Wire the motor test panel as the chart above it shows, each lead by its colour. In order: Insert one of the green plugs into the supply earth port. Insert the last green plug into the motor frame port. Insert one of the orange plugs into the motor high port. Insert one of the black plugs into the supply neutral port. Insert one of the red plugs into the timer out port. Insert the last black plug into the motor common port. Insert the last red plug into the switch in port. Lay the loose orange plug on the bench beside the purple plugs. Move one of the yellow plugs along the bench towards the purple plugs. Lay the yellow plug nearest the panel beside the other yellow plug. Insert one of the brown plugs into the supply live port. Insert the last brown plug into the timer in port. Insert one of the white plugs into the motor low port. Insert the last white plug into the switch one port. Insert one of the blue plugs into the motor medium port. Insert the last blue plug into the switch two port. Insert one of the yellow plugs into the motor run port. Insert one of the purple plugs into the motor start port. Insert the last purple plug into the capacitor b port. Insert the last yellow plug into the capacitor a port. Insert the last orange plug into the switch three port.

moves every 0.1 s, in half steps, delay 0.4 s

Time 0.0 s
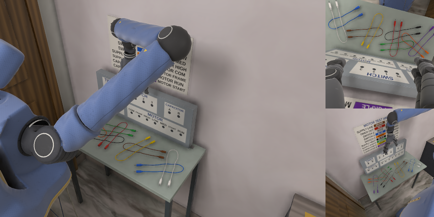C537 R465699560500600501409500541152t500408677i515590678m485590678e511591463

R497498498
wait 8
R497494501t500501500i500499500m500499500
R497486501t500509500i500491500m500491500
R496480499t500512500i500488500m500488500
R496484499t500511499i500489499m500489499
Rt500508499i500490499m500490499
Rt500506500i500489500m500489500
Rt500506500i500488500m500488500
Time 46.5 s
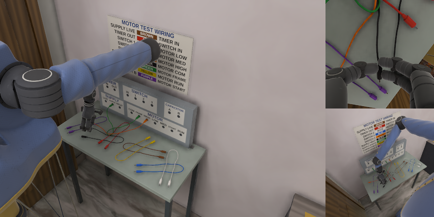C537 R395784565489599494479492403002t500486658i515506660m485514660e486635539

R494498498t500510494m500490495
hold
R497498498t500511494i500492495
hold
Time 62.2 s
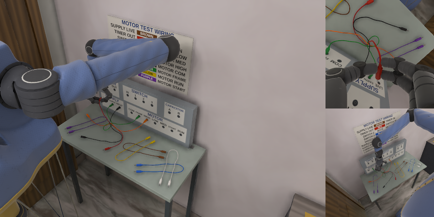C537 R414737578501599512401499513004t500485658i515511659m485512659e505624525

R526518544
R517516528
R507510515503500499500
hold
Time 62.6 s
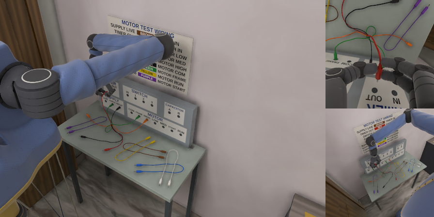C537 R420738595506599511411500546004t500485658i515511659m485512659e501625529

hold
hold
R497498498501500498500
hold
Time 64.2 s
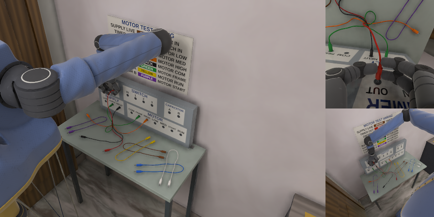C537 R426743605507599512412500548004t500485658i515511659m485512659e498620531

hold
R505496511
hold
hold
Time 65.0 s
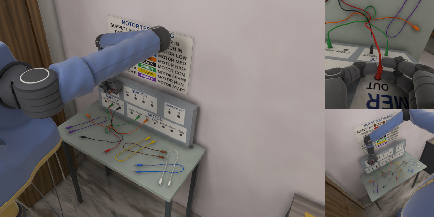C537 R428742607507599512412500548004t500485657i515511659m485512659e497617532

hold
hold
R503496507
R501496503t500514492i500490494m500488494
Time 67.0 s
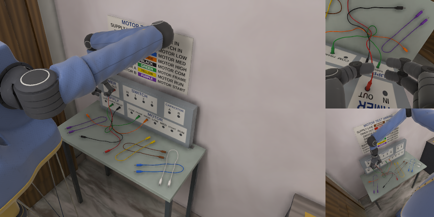C537 R412736584503599514401501515022t500477658i515521660m485521660e500612529

R464556456499430502500e499532502
R464560456499430502500e495536504
R464562456498430499500e488540511
R466560457498430499500e480536515
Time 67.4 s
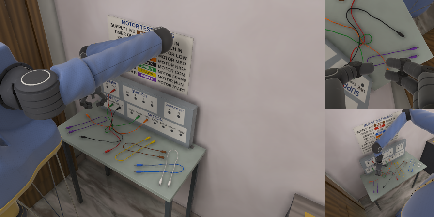C537 R403749572496599511408501462022t500477658i515521660m485521660e499620531

R467564460500434500500e478540514
R469570464500440500500e478546514
R476574471500456500500e480550511
R487572484500476500500e486554503
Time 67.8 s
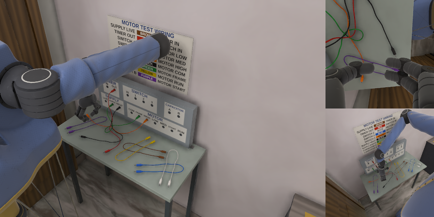C537 R396763562492599506441500419022t500477658i515521660m485521660e495628534

R493558493500490500500e494544498
R497540498e498532496
R497520501e503518495
R498504499e505504496
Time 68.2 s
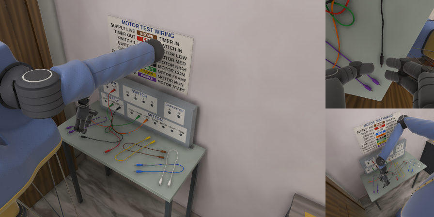C537 R391779555491600502476500403022t500477658i515521660m485521660e489639537

hold
hold
R493512500500502500500
R490526500500504500500
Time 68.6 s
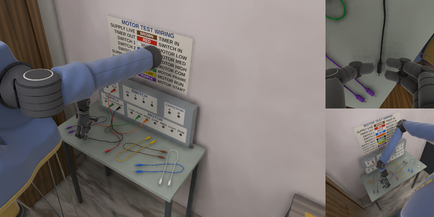C537 R390787555491600502479500402022t500477658i515521660m485521660e488643537

R491528499500504500500
R496522499
R498514499
hold
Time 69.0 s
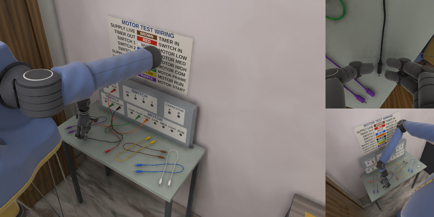C537 R390789555490600502478500402022t500477658i515521660m485521660e487646537

Rt500505500i500497501m500496500
Rm500495500
Rt500505500m500495500
Rt500503501i500497502m500495500
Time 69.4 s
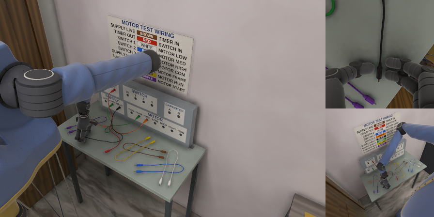C537 R389793555490600502476500403021t500477658i515521659m485521660e487648537

Rt500503501i500497502m500495500
Ri500497502m500495500
Rt500501500i500496501m500498500
Rt500498500i500496501m500501500
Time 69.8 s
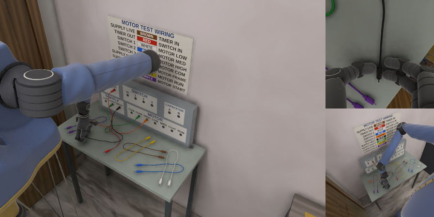C537 R389794555491600502476500403012t500483658i515518658m485517660e487648537

Ri500496501
Ri500496501
Ri500496501
Ri500496501
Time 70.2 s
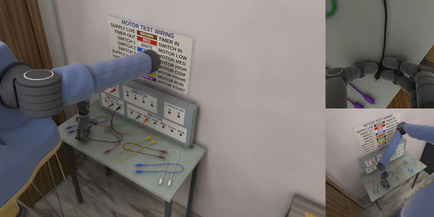C537 R389793555491600502476500403007t500484659i515514659m485513661e487648537

Ri500496501
Ri500496501
Ri500496501
Ri500496501
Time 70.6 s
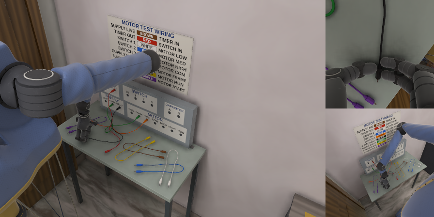C537 R389793554491600502476500403007t500483658i515510659m485514660e487648537

Rt500504499i500499500m500497499
Rt500510495i500495497m500492496
Rt500515492i500491495m500488494
Rt500515491i500490494m500487493
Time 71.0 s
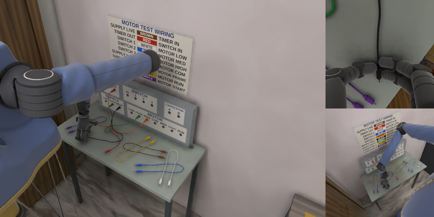C537 R389793554491600502476500403006t500482659i515506659m485515661e487648537

R498500499t500513492
R498492499t500513493i500490495
R498482499
R497468501m500488494
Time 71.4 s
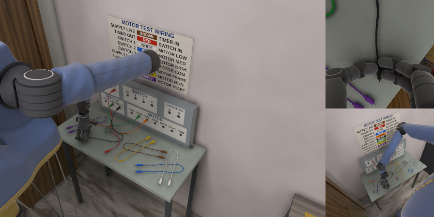C537 R389793554491600502476500403002t500485657i515506659m485514660e487648537

R497462501t500510495i500491496m500490496e506470502
R498462499
R498468499i500491495m500490495
R497482498t500511494
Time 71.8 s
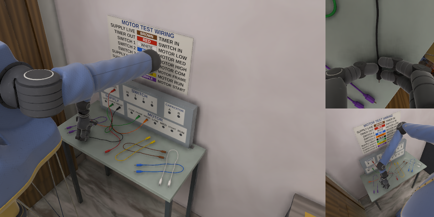C537 R390791555490600502477500403002t500486658i515506660m485513660e488646537

hold
hold
hold
R504482501500506500500t500513493i500490494m500488494
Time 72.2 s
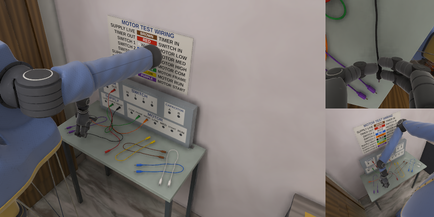C537 R389784555490600502477500403002t500485658i515506660m485513661e488641537

R512462503501514498500t500514492i500488493m500487493
R523440506501524498500
R531426504498536499500t500514491m500486492e537450477
R543428500498552499500t500515490i500487492e544454467
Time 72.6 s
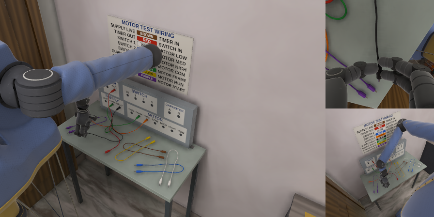C537 R389784555490600502477500403002t500486658i515506660m485513661e488641537

R552442494498566499500t500517489i500486491m500484491e551468457
R553466490498572499500t500519488i500484490m500483490e549486456
R552486484497572498500t500520487i500484489m500482489e541500461
R551496482498572496500e538508463
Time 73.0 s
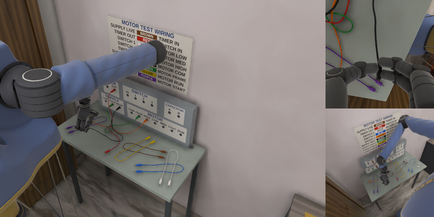C537 R396770556491600505454500411001t500486659i515506660m485513661e497631532

R550502481499570497500i500483489e537512460
R550502483498570499500e534506460
R552500487498572499500
R560502507498572499500
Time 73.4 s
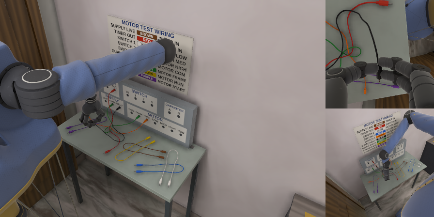C537 R408763554495600507414500448000t500486659i515506660m485513661e506629523

R569504530498570499500
R575504556498562499500e522498471
R576504574498554499500e515496481
R572506583501544498500e506498492
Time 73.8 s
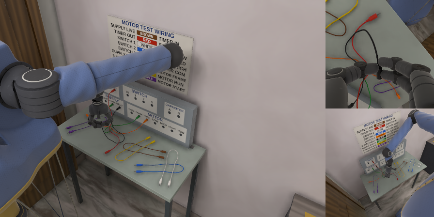C537 R421764551500600508400500501001t500486659i515506660m485513661e514631515

R565508583501536498500t500518488i500485490m500483490
R554512570501524498500t500520486i500483489m500481489
R539520553501512498500t500518488i500485490m500483490
R525520539501506498500t500520487i500483489m500481489
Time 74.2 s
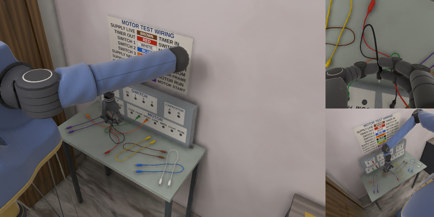C537 R438766565503600506411500546001t500486659i515506660m485513661e517631511

R516518526
R505508513t500519488i500484490m500482490
Rt500516490i500487492m500485492
Rt500515491m500486492
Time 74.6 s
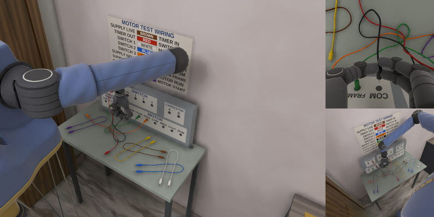C537 R450770580504600505420501559001t500486659i515506660m485513661e516633512

hold
R498498499
hold
R501496503502498501500
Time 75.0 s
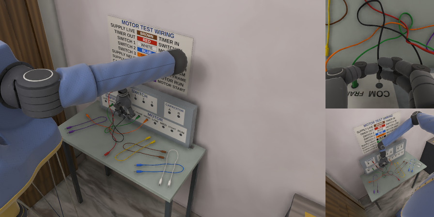C537 R451772582505600505420501560001t500486659i515506661m485513661e515634512

R504494508
R506496509499498502500
R503500509
R502504508
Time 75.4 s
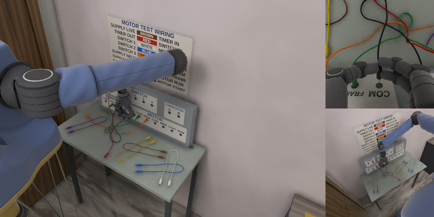C537 R451772582505600506420500559001t500486659i515506661m485513661e516634512

R504506508e497498505
R506502509e497498505
R505496511t500515490m500485492
R505496511t500517489i500485491m500484491
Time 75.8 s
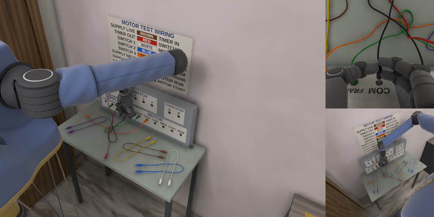C537 R453772585503600505419500558001t500486659i515506661m485513661e515635512

R507496512t500519487i500484489m500482489
R509498516t500520486i500483488m500481488
R510496517
R507496512m500481489
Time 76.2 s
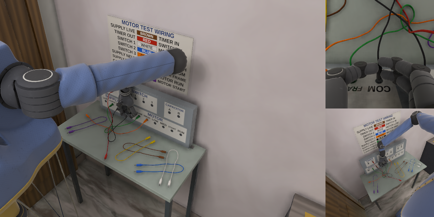C537 R454773587503600505419500558001t500486659i515506661m485513661e515634513

Ri500483489
hold
hold
R504496508t500520487i500484489m500482489
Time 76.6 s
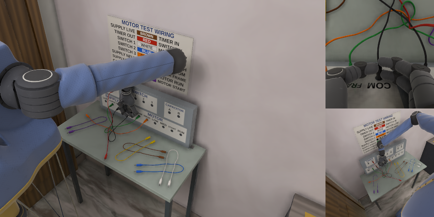C537 R455773588503600505419500558001t500486659i515506661m485513661e514634513

R501498503t500512491i500493493m500489492
R499498502t500500498i500506498m500500497
R498498499t500494500i500513499m500506498
Rt500493501i500513500m500506500
R497492498t500493501i500509501m500506500
R493478495t500497500i500503501m500504501
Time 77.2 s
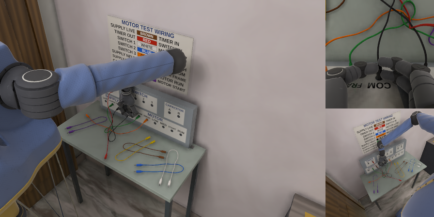C537 R455773588504600505419500558001t500486659i515506660m485513661e515634513

R491464489t500497500i500503500m500505500
R480460469500494500500m500502500
R466462443500486500500t500499500i500502500e514478483
R454476418500476500500e517480478
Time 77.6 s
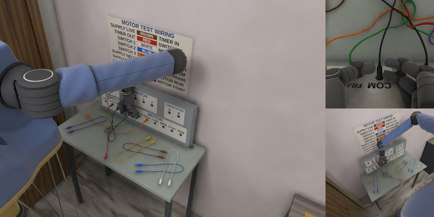C537 R455773588504600505419500558018t500479659i515519660m485519660e515633513

R446488402500468500500
R445496400498454499500
R451500408498438499500e512500482
R465502430500430500500e514496480
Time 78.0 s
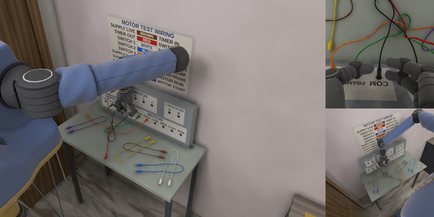C537 R450765579503600506415499552023t500477659i515521660m485522660e519628509

R479504452500428500500e512494482
R488504465499428502500e514494480
R490504469499428502500e512492482
R490504469500426500500
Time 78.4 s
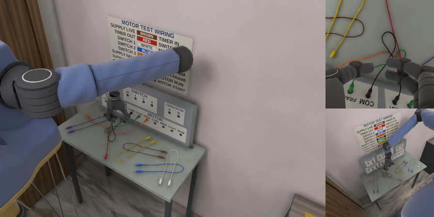C537 R441764560502600507402500521023t500477658i515521660m485522660e521628506

R488506468502426501500
R489506470502426501500e511498483
R489504470500426500500e505494493
R489504470500426500500e506492495
